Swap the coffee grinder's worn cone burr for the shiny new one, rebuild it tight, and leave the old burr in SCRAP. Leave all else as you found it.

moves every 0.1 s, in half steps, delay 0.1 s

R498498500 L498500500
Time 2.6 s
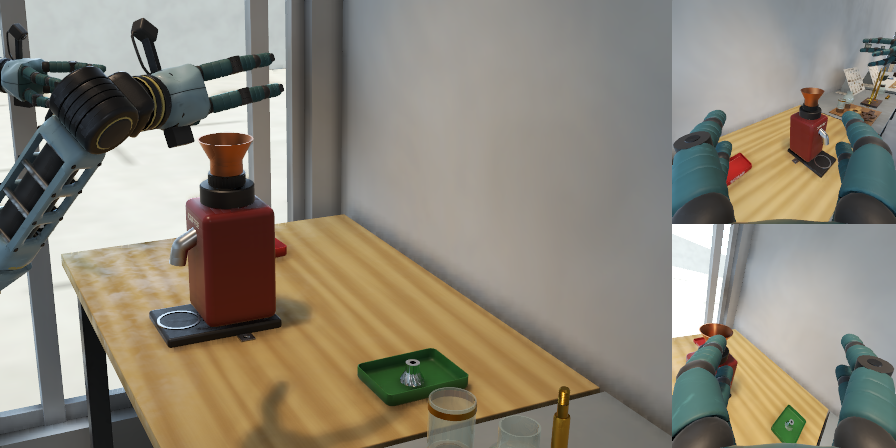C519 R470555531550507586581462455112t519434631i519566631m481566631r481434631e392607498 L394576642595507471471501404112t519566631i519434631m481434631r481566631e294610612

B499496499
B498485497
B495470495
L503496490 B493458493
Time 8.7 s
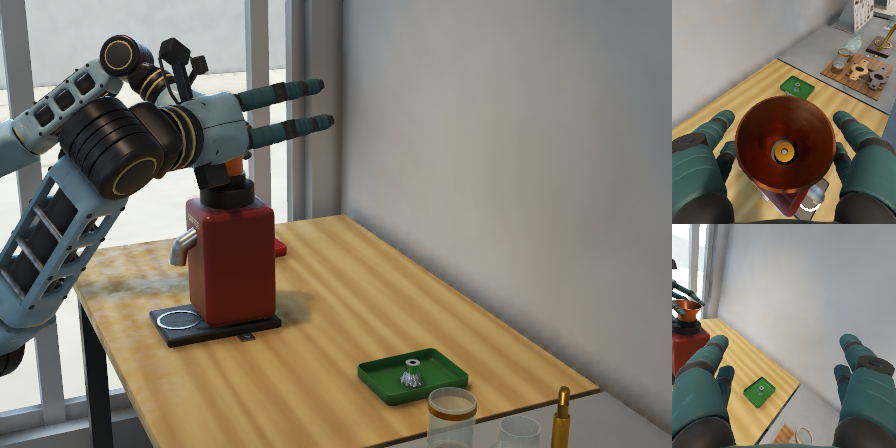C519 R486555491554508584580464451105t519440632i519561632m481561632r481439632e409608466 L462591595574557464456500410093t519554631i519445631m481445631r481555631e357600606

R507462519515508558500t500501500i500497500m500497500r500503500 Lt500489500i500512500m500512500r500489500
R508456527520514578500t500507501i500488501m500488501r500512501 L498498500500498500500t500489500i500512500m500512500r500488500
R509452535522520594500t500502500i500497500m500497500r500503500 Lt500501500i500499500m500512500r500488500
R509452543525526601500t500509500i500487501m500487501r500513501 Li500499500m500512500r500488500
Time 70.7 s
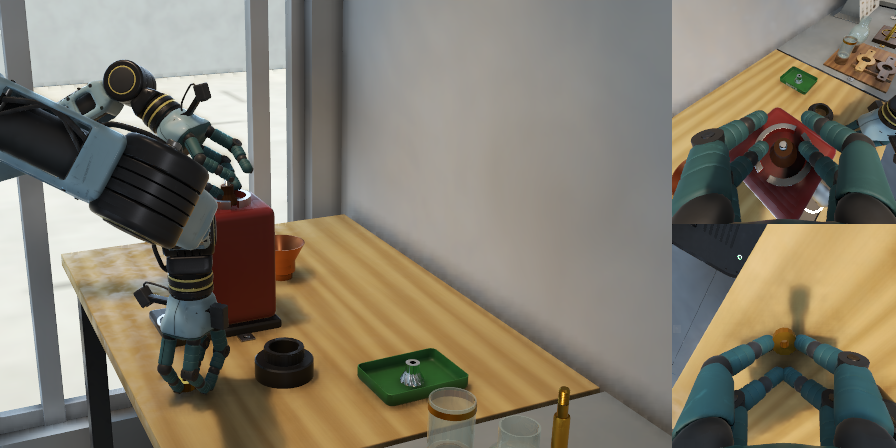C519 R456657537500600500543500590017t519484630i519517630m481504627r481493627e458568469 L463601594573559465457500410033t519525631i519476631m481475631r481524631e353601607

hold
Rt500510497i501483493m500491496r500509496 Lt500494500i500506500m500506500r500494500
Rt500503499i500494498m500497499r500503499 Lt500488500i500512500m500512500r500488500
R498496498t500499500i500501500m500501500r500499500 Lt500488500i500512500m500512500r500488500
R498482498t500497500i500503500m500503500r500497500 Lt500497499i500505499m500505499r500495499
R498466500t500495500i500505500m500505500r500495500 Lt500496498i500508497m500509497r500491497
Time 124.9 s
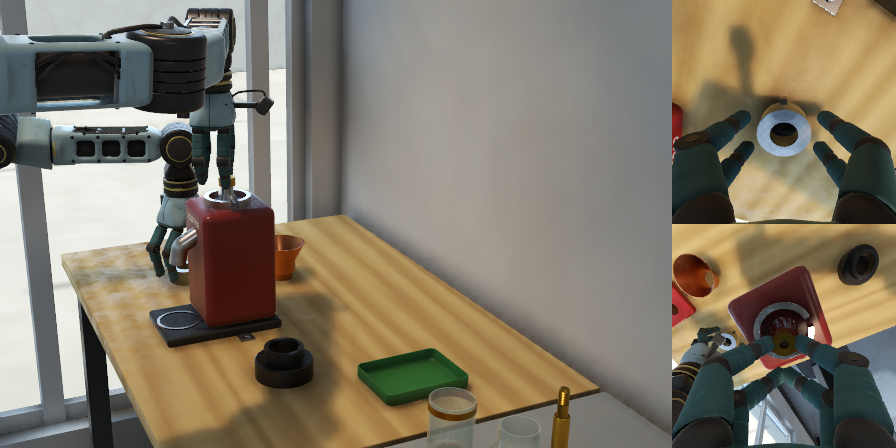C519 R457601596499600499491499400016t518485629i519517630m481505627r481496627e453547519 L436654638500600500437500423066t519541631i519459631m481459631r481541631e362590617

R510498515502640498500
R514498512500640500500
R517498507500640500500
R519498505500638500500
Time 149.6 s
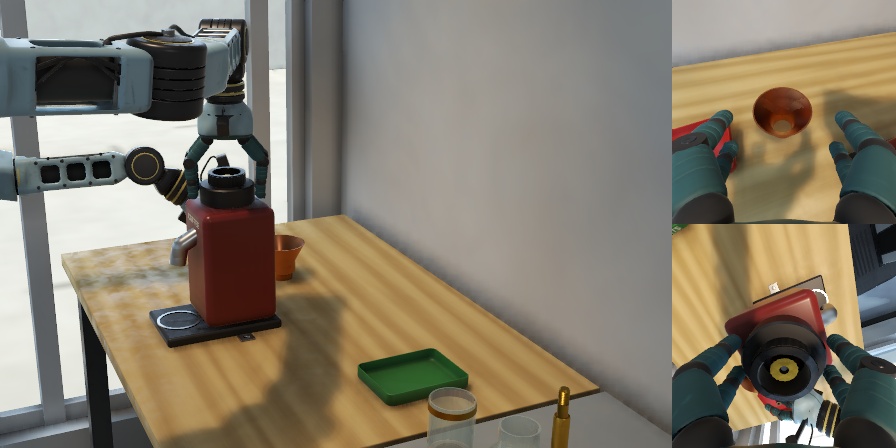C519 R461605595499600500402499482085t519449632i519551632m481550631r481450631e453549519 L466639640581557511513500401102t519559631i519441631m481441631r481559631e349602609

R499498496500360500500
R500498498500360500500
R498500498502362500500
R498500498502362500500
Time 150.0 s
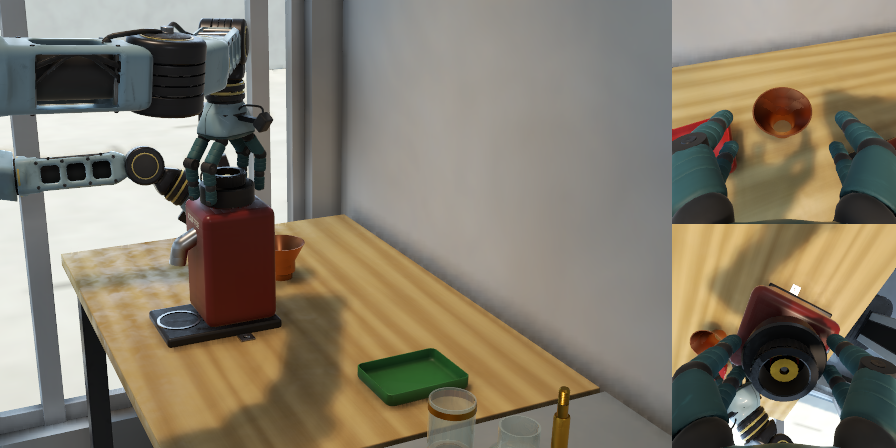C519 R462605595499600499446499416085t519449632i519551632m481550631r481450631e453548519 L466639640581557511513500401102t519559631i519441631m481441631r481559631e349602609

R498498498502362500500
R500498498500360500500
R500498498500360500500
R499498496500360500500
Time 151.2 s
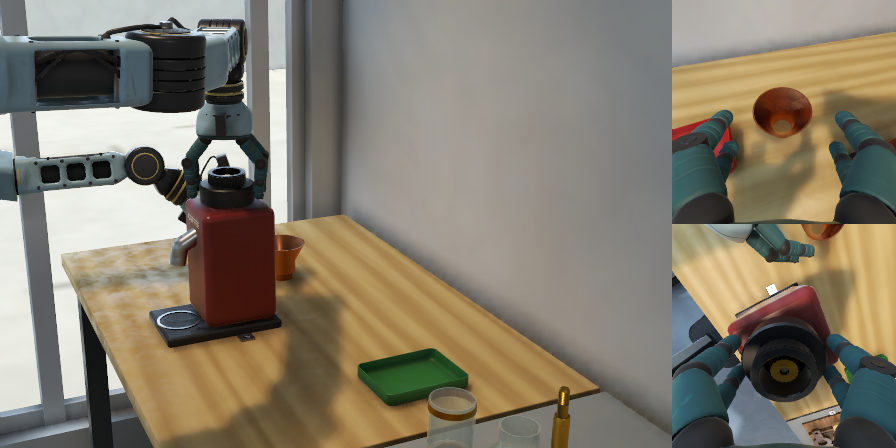C519 R461605595500600500600500502085t519449632i519551632m481550631r481450631e454547519 L466639640581557511513500401102t519559631i519441631m481441631r481559631e349602609

hold
hold
hold
Rt500510500i500490500m500489500r500511500 L510508500
R498498498500506500500 L523518503
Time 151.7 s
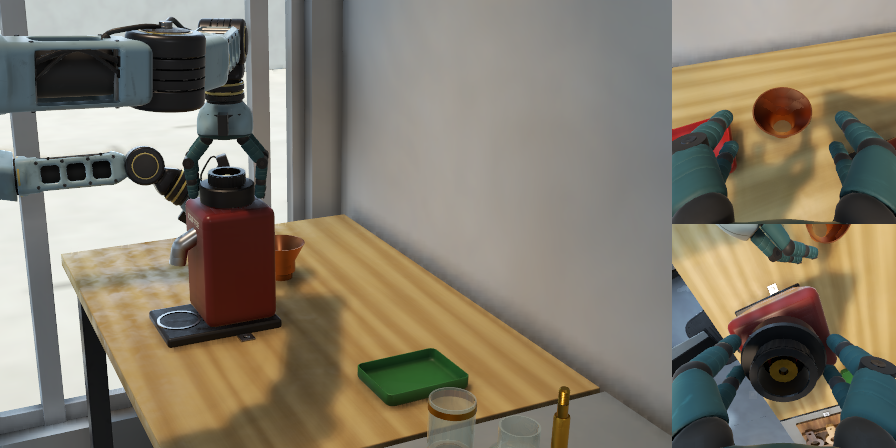C519 R462605595500600500600500505085t519450632i519551632m481550631r481450631e453547519 L466639640581557511513500401102t519559631i519441631m481441631r481559631e349602609

R498500498500528500500t500510500i500490500m500490500r500511500 L539530506
R498500498500556500500t500499500i500501500m500500499r500500499 L548536507
R497500496502590500500t500509499i500485499m500484499r500516499 L549536505
R499500496502616500500t500520497i500468495m500467495r500533495 L543532504
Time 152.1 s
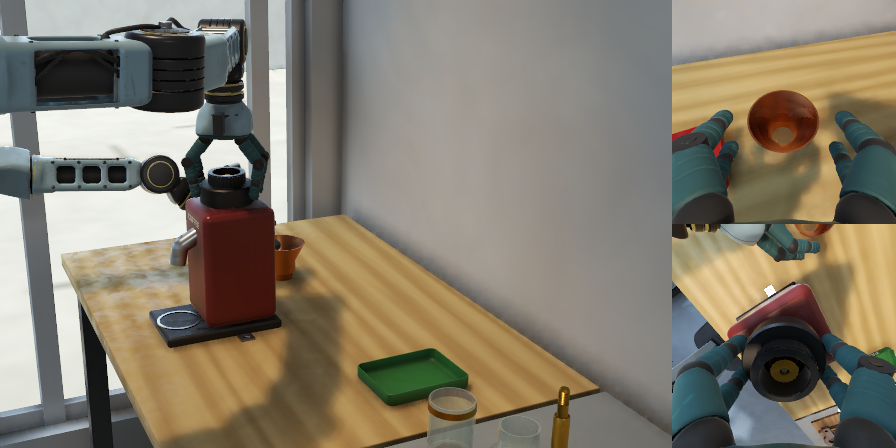C519 R461605595500600499599500485073t519456632i519545632m481545631r481455631e453547519 L473644641581557510513499401102t519559631i519441631m481441631r481559631e356599609

R499498496500630500500t500529495i500456489m500455489r500544489 L535524503
R498498498500638500500 L527518502
R498498498500640500500 L516510502
R498498498500640500500
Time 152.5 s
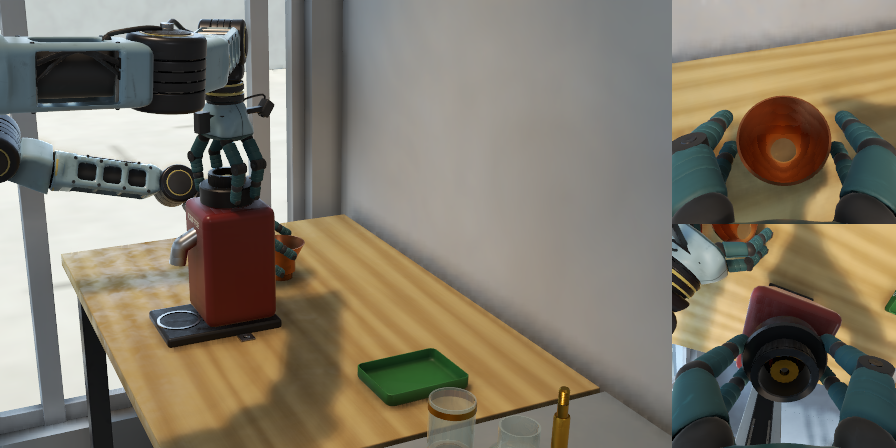C519 R461605595500600500563500422069t519458631i519543631m481543631r481458631e454547519 L479649642581557510513500401102t519559631i519441631m481441631r481559631e366593609

R497498496500640500500
R497498496500640500500
R497498496500640498500
R497498496500640498500
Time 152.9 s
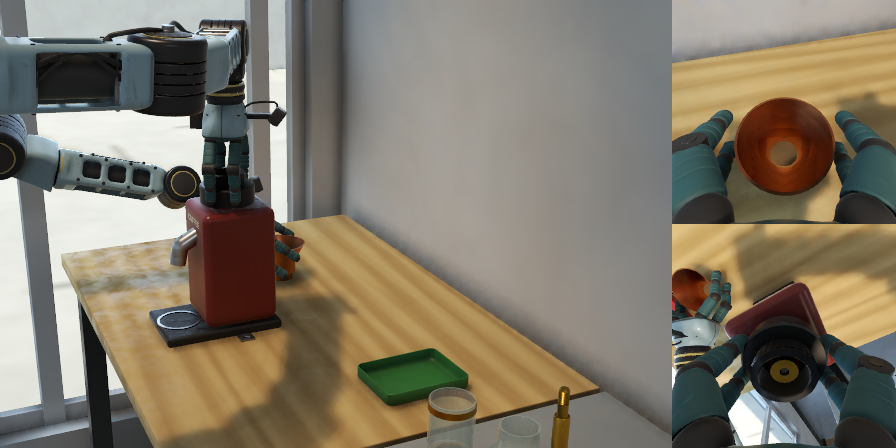C519 R462605595499600500487500401069t519458631i519543631m481543631r481458631e454548519 L480650642581557511513500401102t519559631i519441631m481441631r481559631e368592608

R498498498500640500500
R498498498500640500500
R498498498500640500500e496510503
R498498498500638500500
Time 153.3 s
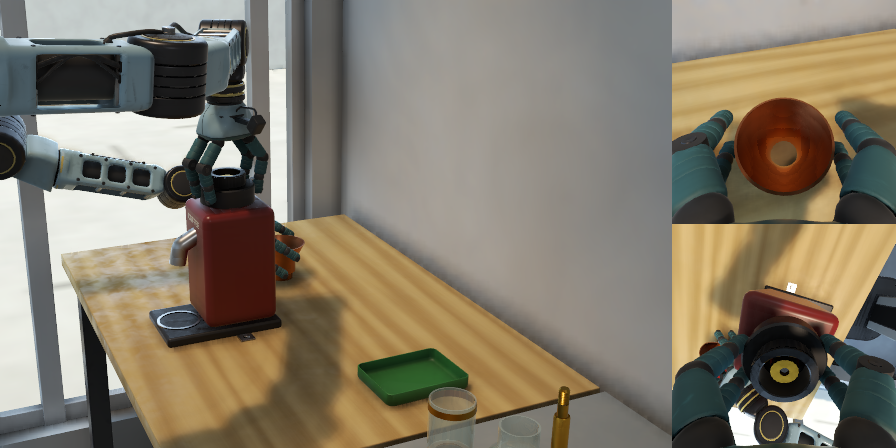C519 R462605595500600500419500442069t519458631i519543631m481543631r481458631e454548519 L480649642581557511513500401102t519559631i519441631m481441631r481559631e368592608

R498498498500638500500
R498498498500636500500
R498498498500624500500
R498498498500606500500
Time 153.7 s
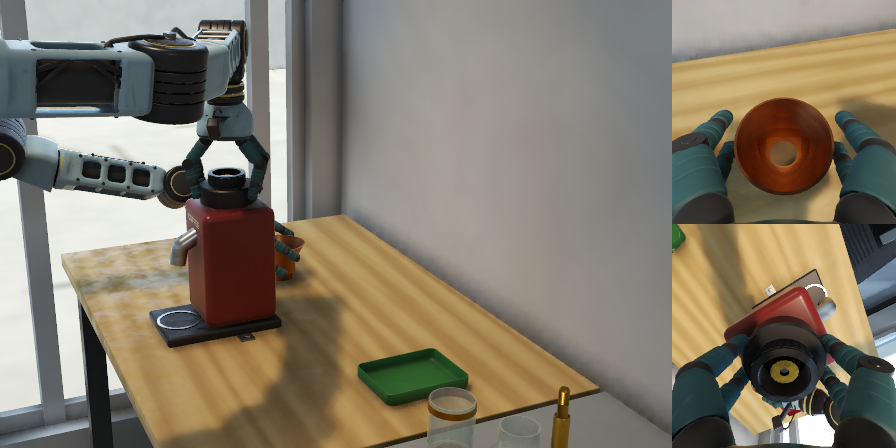C519 R462605595500600500401500516069t519458631i519543631m481543631r481458631e454550518 L480649642581557511513500401102t519559631i519441631m481441631r481559631e368592608

R498498498500572500500
R498498498500542500500
hold
hold
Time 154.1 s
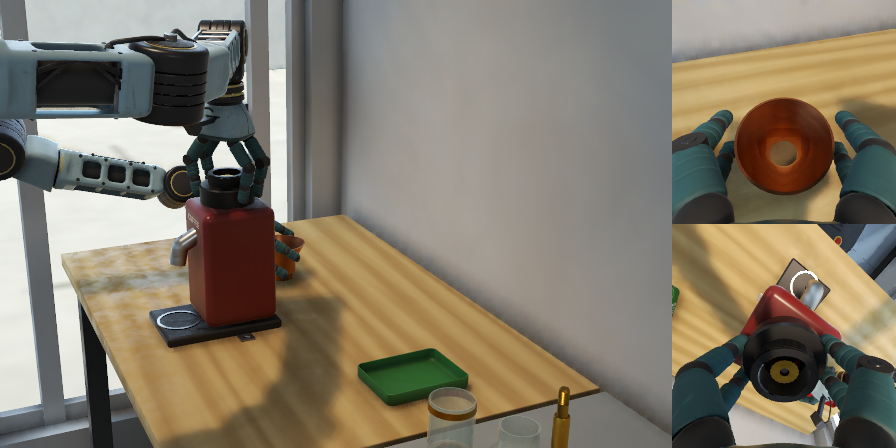C519 R462605595500600501413500550069t519458631i519543631m481543631r481458631e454550518 L480649642581557511513500401102t519559631i519441631m481441631r481559631e368592608

hold
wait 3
L495496497
hold
L493496497
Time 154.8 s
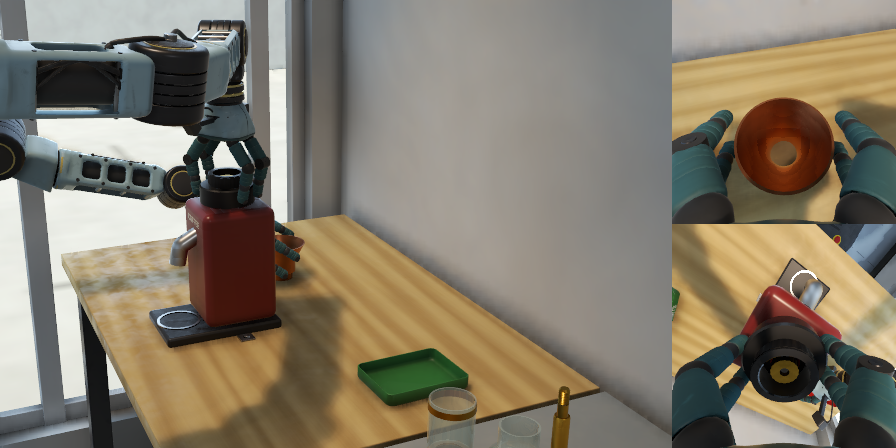C519 R462605595500600501414500550069t519458631i519543631m481543631r481458631e454550518 L480649642581557511513500401102t519559631i519441631m481441631r481559631e368592608

L495496497
hold
hold
Rt500521498i500468495m500467494r500533494 Lt500494500i500505500m500506500r500495500
R498496498t500507500i500489500m500488500r500511500 Lt500488500i500511500m500512500r500489500
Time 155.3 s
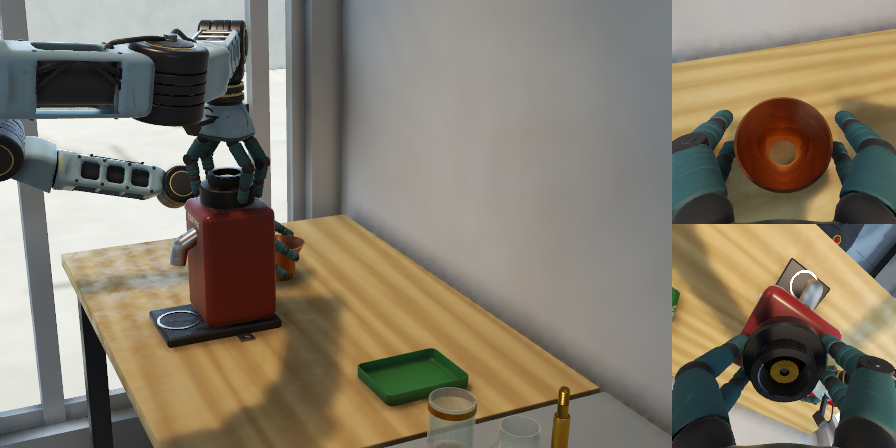C519 R462605595500600501414500550069t519458631i519543631m481543631r481458631e454550518 L480649642581557511513500401102t519559631i519441631m481441631r481559631e367592608

R498480498t500499500i500501500m500501500r500499500 L496498499500498500500t500488500i500511500
R498462498t500497500i500503500m500503500r500497500 Lt500488500i500511500m500511500r500490500
R498438498500506500500t500495500i500505500m500505500r500495500 L497496496t500488500i500511500m500511500r500490500
R496426499t500483499i500517499m500517499r500483499 Lt500488500i500511500m500512500r500489500
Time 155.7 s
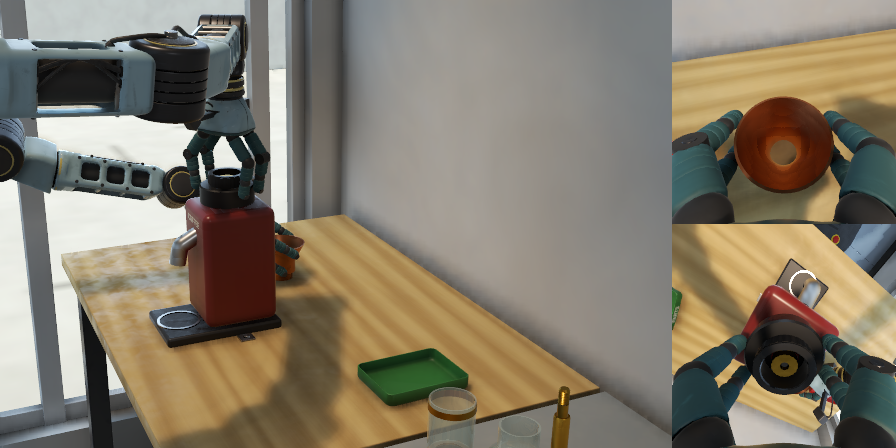C519 R462602595500600501415500552074t519455631i519546631m481546631r481455631e454549518 L480649642581557511514500401076t519545631i519452631m481454631r481548632e367593608

R498438498500500500500t500478499i500521499m500521499r500478499 L497496496t500501500i500499500m500511500r500489500
R499458496502492500500t500483500m500517500r500482500 Li500498500m500512500r500489500
R501476492506472497500i500509500 Lm500512500r500489500
R504488485511450494500r500497500 Lm500505500r500489500
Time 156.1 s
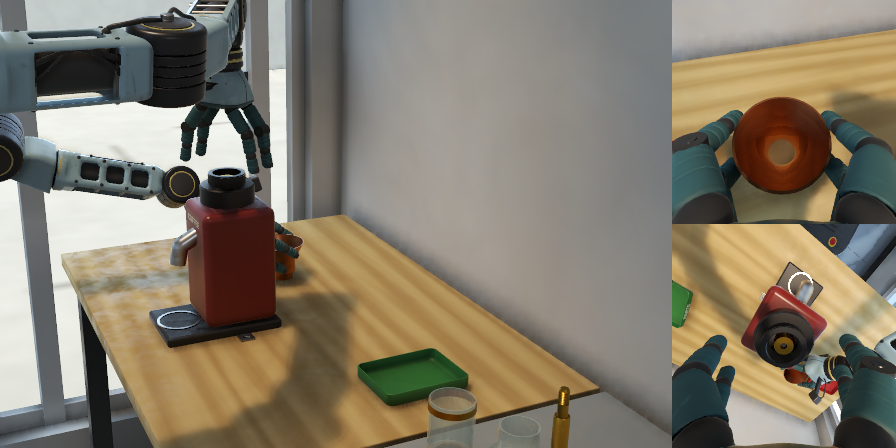C519 R461593595500600501414500552112t519435631i519563631m481564631r481437631e454544518 L480649642581557511514500401076t519544631i519452631m481465631r481537632e367593608

R507494479517424489500 Lm500499500r500494500
R510498472520402485500 Lt500497500i500504500m500505499r500496499
R511500468521388479500 L498488498t500490499i500515500m500516496r500487496
R515502463520382475500 L498478498500502500500t500484499i500525499m500526493r500478493
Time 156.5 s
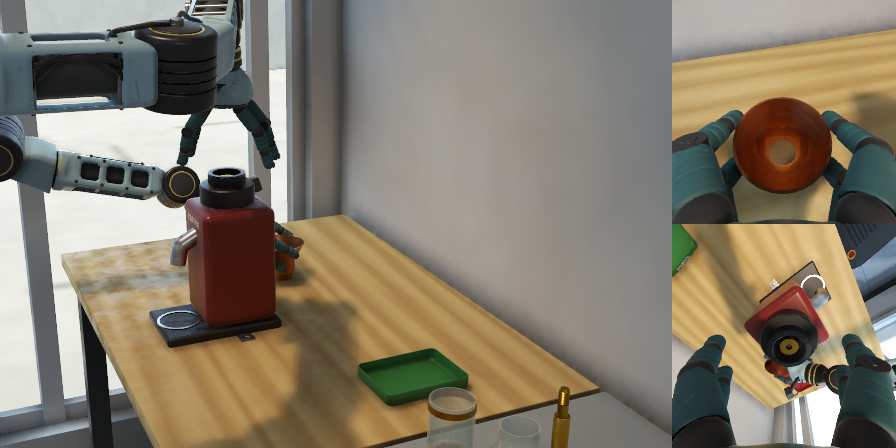C519 R463592592504599512400503508112t519434631i519566631m481567631r481434631e458545511 L480649642581557511514500401076t519544631i519452631m481467631r481530632e367593608

R516504459520382469500 L496464499t500483499i500527498m500528492r500474492
R520506457519382465500 L495452497r500475492
R521508452516384459500 L495432497502504500500i500525498m500527492
R525508452515386455500 L495414493500506500500e477502520
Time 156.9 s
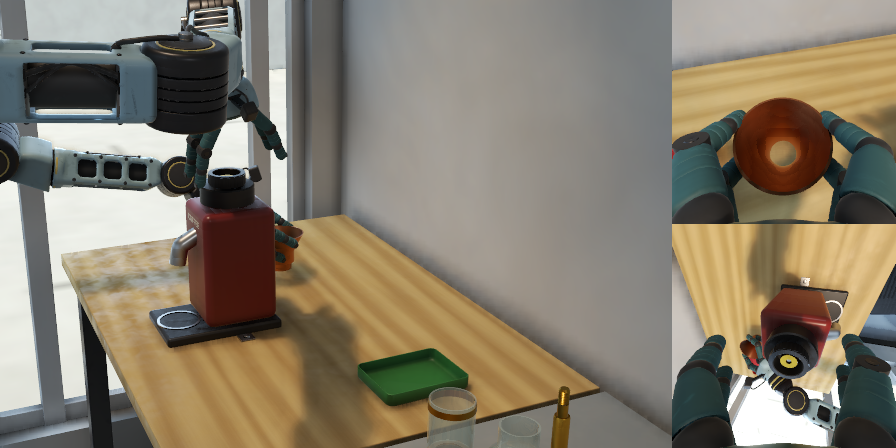C519 R466592586508596528420523445112t519434631i519566631m481567631r481434631e462547496 L480644642581557511513500401070t519542631i519455631m481469631r481529631e365594609

R525510452515388449500 L490392489500512500500
R527510451512390446500 L488374486500516500500
R527510451511392442500 L484364476500520498500
R527510451511396438500 L481360470500522498500
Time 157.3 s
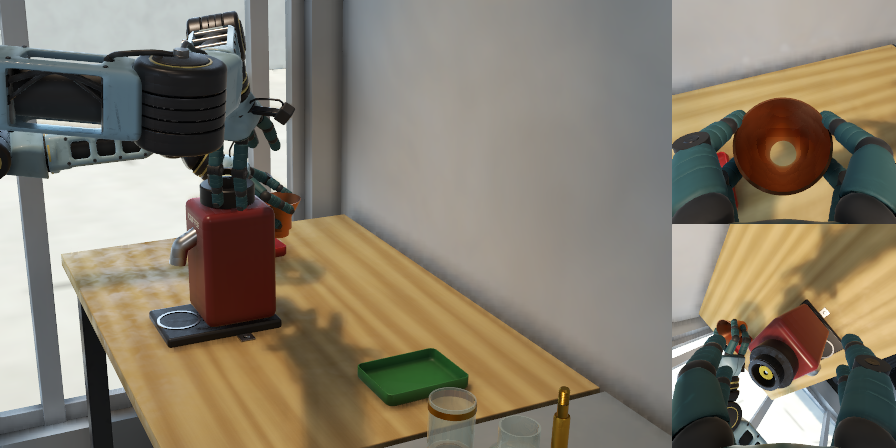C519 R471594578512590543478544413112t519434631i519566631m481567631r481434631e464548480 L478626640582558505507500400070t519542631i519455631m481469631r481529631e361595613

R527510453510398432500 L478362461500524498500
R527510453507400428500 L475364453500524500500
R526510458506402422500 L473370441500524500500
R524510460506406420500 L469376430500526500500e504478524
